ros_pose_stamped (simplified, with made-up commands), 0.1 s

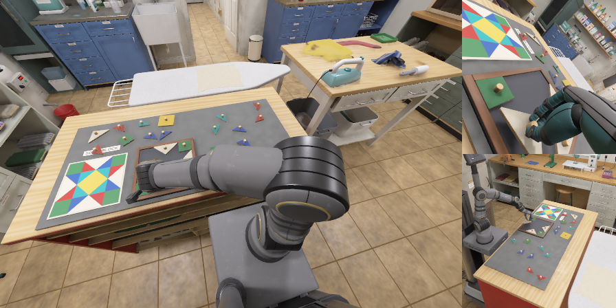R 318 317 69, 2 0 -100, 95 31 2, 7, tips 12 28 105, 17 48 106, 3 48 105. Base. Head -14 54. Camera 10 141 574, 56 -14 -81, -25 -97 0
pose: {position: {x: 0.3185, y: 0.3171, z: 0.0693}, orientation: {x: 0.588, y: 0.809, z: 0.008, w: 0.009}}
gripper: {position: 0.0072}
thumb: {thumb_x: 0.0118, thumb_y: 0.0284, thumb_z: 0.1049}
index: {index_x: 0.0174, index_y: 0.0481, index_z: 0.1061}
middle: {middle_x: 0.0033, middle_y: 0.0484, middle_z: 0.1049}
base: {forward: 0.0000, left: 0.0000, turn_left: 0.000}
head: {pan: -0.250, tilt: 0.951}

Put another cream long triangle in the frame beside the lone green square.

pose: {position: {x: 0.3187, y: 0.3203, z: 0.0701}, orientation: {x: 0.588, y: 0.809, z: 0.012, w: 0.009}}
gripper: {position: 0.0000}
thumb: {thumb_x: 0.0125, thumb_y: 0.0326, thumb_z: 0.1040}
index: {index_x: 0.0171, index_y: 0.0445, index_z: 0.1050}
middle: {middle_x: 0.0033, middle_y: 0.0478, middle_z: 0.1046}
base: {forward: 0.0001, left: -0.0001, turn_left: 0.000}
